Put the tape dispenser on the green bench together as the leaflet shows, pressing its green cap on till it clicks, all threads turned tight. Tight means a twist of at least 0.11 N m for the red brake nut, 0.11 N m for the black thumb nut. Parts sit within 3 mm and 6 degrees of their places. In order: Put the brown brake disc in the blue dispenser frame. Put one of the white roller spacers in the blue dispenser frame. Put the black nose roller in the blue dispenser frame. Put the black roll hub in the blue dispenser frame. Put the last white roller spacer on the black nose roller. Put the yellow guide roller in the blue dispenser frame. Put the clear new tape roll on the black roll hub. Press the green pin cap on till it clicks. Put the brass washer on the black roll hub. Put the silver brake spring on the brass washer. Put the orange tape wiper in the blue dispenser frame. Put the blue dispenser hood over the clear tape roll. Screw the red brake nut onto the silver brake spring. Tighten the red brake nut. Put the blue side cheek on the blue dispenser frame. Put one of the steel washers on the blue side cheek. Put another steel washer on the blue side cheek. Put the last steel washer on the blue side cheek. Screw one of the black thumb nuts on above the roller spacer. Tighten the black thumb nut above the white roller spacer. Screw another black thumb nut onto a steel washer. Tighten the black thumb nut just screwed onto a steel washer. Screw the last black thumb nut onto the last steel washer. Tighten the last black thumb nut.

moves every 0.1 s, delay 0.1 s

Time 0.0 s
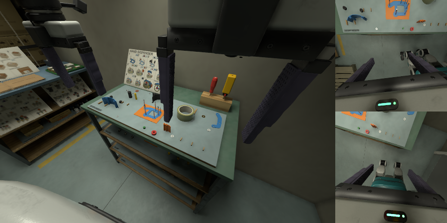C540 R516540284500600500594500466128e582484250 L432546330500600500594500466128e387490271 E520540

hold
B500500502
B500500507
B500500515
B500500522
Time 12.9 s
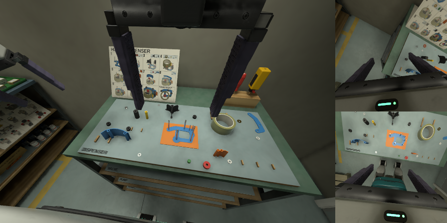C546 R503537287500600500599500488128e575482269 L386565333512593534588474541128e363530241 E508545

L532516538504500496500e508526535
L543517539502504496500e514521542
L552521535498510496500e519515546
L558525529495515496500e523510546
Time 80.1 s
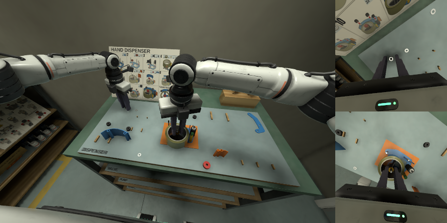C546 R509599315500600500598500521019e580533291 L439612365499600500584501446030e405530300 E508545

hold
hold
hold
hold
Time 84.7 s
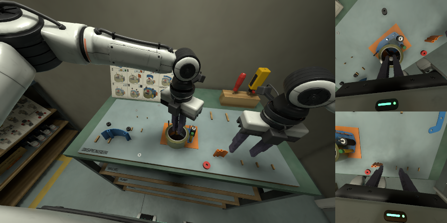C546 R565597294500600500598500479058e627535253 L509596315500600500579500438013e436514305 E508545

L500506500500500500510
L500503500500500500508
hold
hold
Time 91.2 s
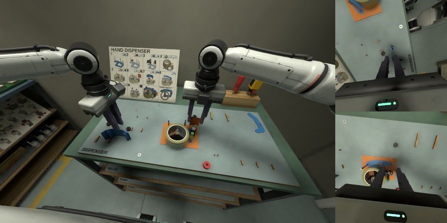C546 R528594326500600500598500480041e592532286 L448593319500600500472500404017e383523282 E508545

R500507500
R500507501
R500505500
hold
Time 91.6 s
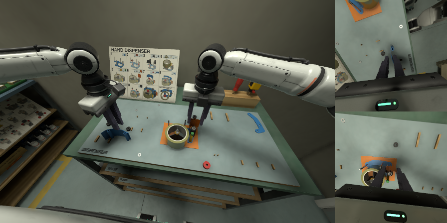C546 R528597326500600500598500480041e592533286 L448593319500600500472500404017e383523282 E508545

hold
R500510500e500500500 L500505500
R500519500e499505501 L500511500
R500519500 L500518500
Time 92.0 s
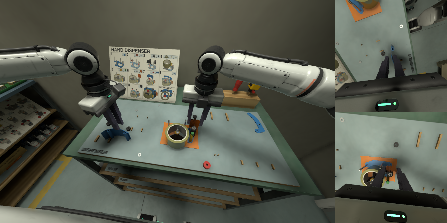C546 R529600326500600500598500480041e592534287 L448595319500600500472500404017e383524283 E508545

R500514500500500500510 L500522500
R500507500500500500506 L499519499500501500500
L500512500
L500506500
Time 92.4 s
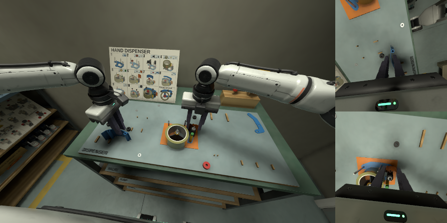C546 R528605326500600499598500480041e592537286 L448603319500600500471500404017e383527283 E508545

hold
hold
L500500500500500500483
hold
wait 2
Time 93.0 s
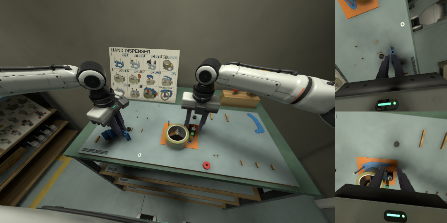C546 R528605326500600499598500480047e592537286 L448604319500600500471500404017e383527283 E508545

hold
hold
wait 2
R500498500
R500490500
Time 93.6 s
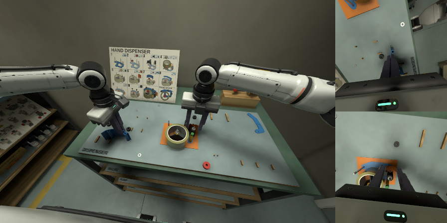C546 R528605326500600499598500480047e592537286 L448604319500600500471500404001e383527283 E508545

R501479500 L500498500
R505469501 L500491500
R512465502500499500491 L501481500
R528479504 L508470501500499500500
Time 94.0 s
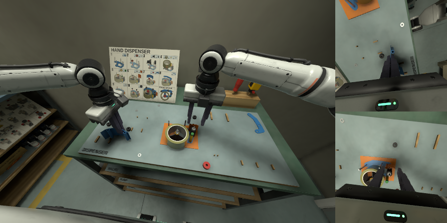C546 R531592327500600500598500481047e594531285 L448600319500600501471500404001e383526283 E508545

R542496506500498500500 L517464503500498500500e513481508
R551506508500497500500e529503482 L530469507500497500500
R553509508e527501481 L542477509500497500500
R554511508500498499500 L549481510500496500500
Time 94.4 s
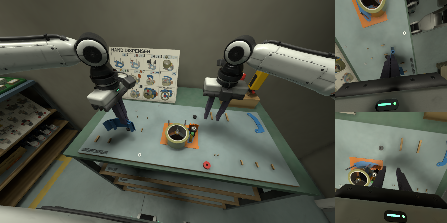C546 R549592330500600500599500484038e603531280 L458588321500600501474501403001e388520287 E508545

R554510508500497499500 L551482510500495500500
R554510509500497500500 L551482511500495500500e546484521
R553510508500498500500 L551484510500496499500e547485517
R554511508500498499500 L552487511501496499500
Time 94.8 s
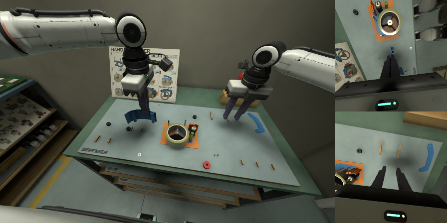C546 R573597333499600500599501488038e613533272 L481580326499600500481499402001e408513298 E508545

R554510508500498499500 L552490511501495500500
R553510508500498499500 L551496511501495500500
R553510508500497499500 L548503510501496499500e547501505
R551510508 L536513507501497499500
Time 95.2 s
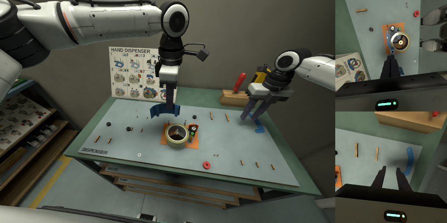C546 R599602338500600499600500492038e619536266 L506577331499600500489500401001e436511304 E508545

R546511507501498500500 L522520505
R532510505 L510519503
R518508503500499499500 L502514501
R507505502 L499507500
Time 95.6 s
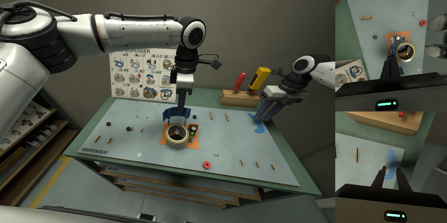C546 R614606340499600499600501494038e619538265 L512584332500600500490500401001e442514305 E508545

hold
hold
hold
L500502500500499500500
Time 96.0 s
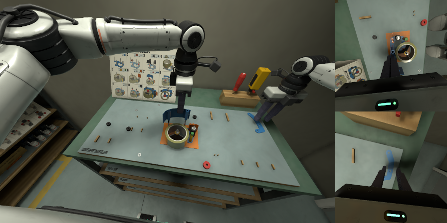C546 R615607340500600499600500494038e619538266 L512585332500600501490501401001e442515305 E508545

L500505500
L500507500
L500507500
hold
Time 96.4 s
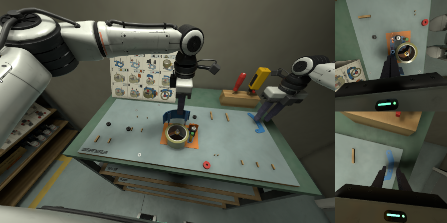C546 R615607340500600499600500494038e619538266 L512587332500600501491501400001e442516306 E508545

hold
hold
L500509500
L500520500
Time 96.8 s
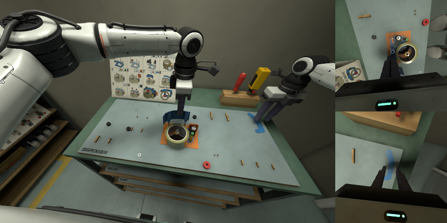C546 R615606340500600499600500494038e619538266 L512589332500600501491501400001e442517306 E508545

L499529500e500511503
L500532500e501513503
L500524500e501511502
L500515500500500500511e501506501
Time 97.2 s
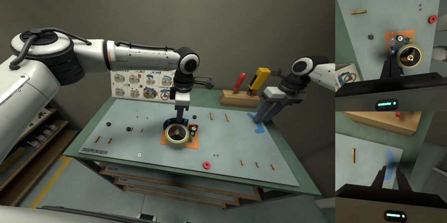C546 R615607340500600499600500494038e619538265 L512602332500600501491500400001e442523307 E508545

L500506500
hold
hold
L500499500
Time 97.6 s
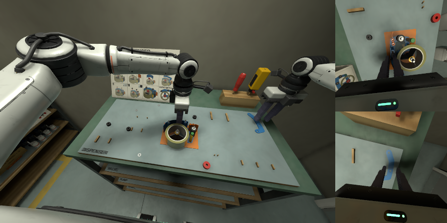C546 R615607340500600499600500494038e619538266 L512603332500600501491501400012e442523307 E508545

L500492500
L500483500
L500471499500499500500
L502462496500496500500
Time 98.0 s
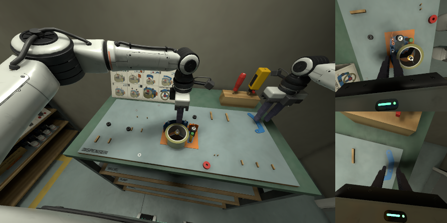C546 R615607340500600499600500494038e619538265 L512596332500600501491501400012e442520307 E508545

L506463488500489500500
L511470480500483500529e507480494
L515482473499476500500e510481493
L517493467499470500500
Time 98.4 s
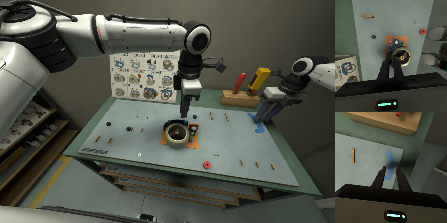C546 R615607340500600499600500494038e619538266 L517583324500600501517501401012e444511304 E508545

L518499465500468500500
L518502465500468500500
L518504465499468500500e517489493
L519507465499467500500e519489492
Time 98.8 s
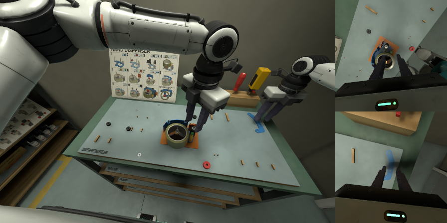C546 R615606340500600499600500494038e619538266 L525583308500600501561501421041e451506301 E508545

L519514465499467500500e521493493
L518522465500468500500
L516529468500471500500
L515533471500474499500
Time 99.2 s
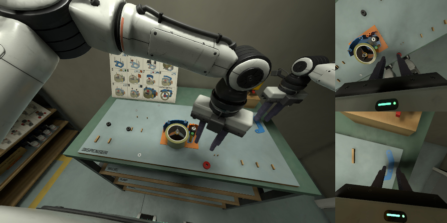C546 R615607340500600499600500494038e619538266 L533593293499600501591501459041e461505298 E508545

L511533480499481499500
L506530488499489499500
L503521495500495499500e508506499
L501512498
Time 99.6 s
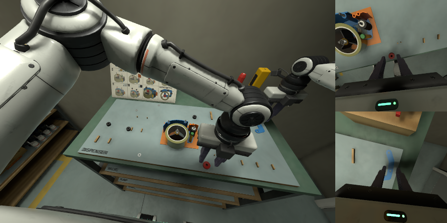C546 R615607340500600499600500494038e619538265 L536605287499600500597501477041e468509297 E508545

L500505500
hold
hold
hold
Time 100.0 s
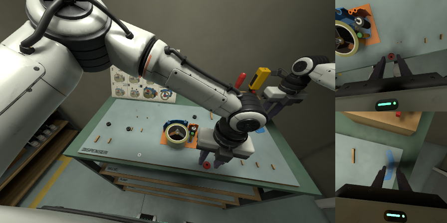C546 R615607340500600499600500494038e619538266 L536607287500600500597500478041e468509298 E508545

L501506500
L501513501
L500513500
L500510500500500500472
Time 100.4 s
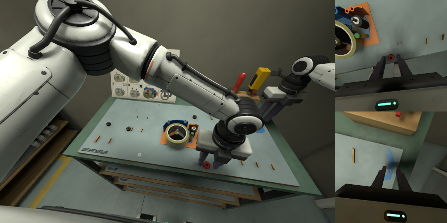C546 R615607340500600499600500494038e619538265 L536611287500600500597500478041e469512298 E508545

L500505500
L500502500
hold
hold
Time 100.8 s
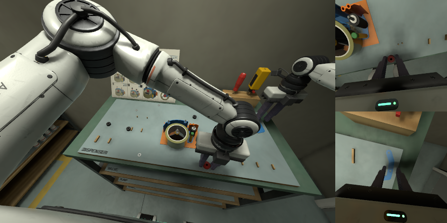C546 R615607340500600499600500494038e619538266 L536612287500600500597500478024e469512298 E508545

hold
L500498500
L499493501500499500500
L498486503500496500500
L492477508500490500500
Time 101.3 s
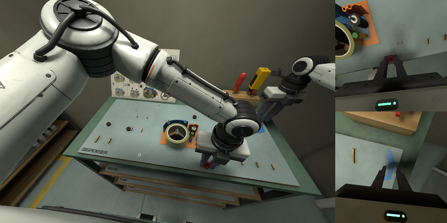C546 R615607340500600499600500494038e619538266 L536610287500600500598500479024e468511298 E508545

L486472515500483500500e481480499
L480471521499476500500e475478499
L475473526499470501500
L473475528500468501500
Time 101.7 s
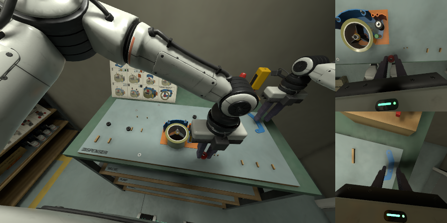C546 R615607340500600499600500494038e619538266 L529598295500600500600500509024e457502298 E508545

L473477528500467500500
L473480528500467500500
L473485528500469501500e478488496
L476494525500472501500e484491496
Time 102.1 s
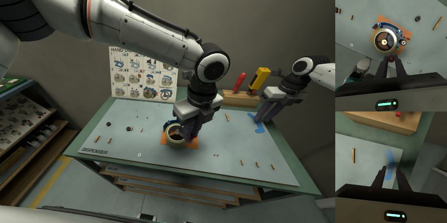C546 R615607340500600499600500494038e619538266 L517588307500600500583500556024e445496297 E508545

L481502520500477500500
L488507513500485500500
L494508507501493500500
L498506503501497501500
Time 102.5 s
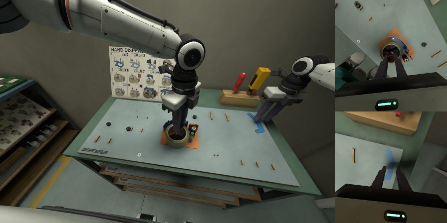C546 R615607340500600499600500494038e619538265 L509589315500600499562500578024e441496297 E508545

L500504500
L501503500
L500502500
hold
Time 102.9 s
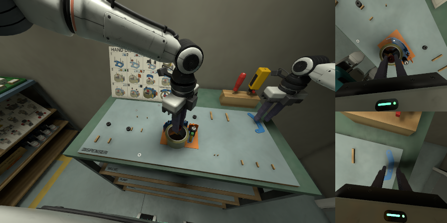C546 R615607340500600499600500494038e619538266 L509591315499600500561500579024e442496297 E508545

hold
hold
L500503500
L500506500
L499507500
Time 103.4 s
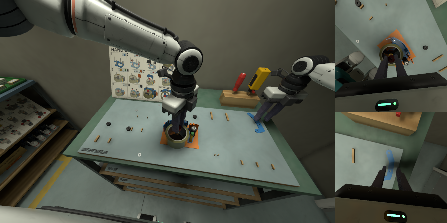C546 R615607340500600499600500494038e619538266 L509592315500600500561500579024e442497298 E508545

L499506500
hold
hold
hold
L500501500500523500500
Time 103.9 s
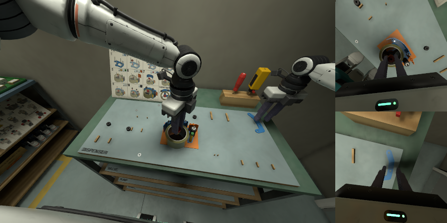C546 R615607340500600499600500494038e619538266 L509594315500600500561500579023e442498298 E508545

L500501501500545500500e494511507
L501501500499552500500
L500501500500553500500e495513506
L500501500500553500500
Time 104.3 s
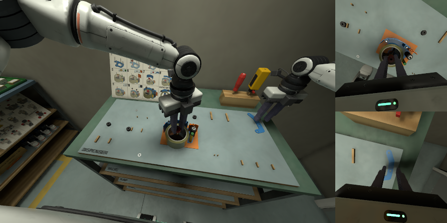C546 R615607340500600500600500494038e619539266 L509594315499600500593501537023e440502300 E508545

L500501500499553500500e496512506
L500501500499553500500
L500501500500552500500
L500501500500552500500e497509503
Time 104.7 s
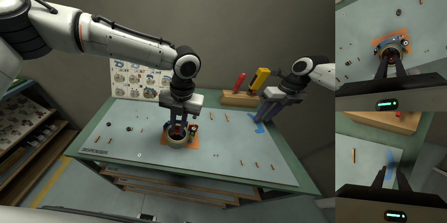C546 R615607340500600500600500494038e619538266 L509594315500600500591500458023e438507303 E508545

L500501500500553500500
L500501500500553500500
L500501500500553500500e498509503
L499501500500552500500
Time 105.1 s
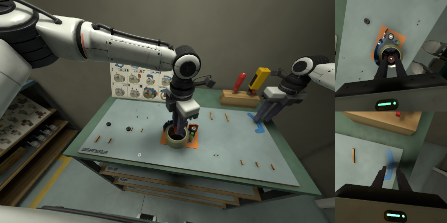C546 R615607340500600499600500494038e619538266 L509594315500600500522500403023e436512305 E508545

L499501501500552500500
L499501501500553500500e500509503
L499501501500553500500
L500501501501553500500
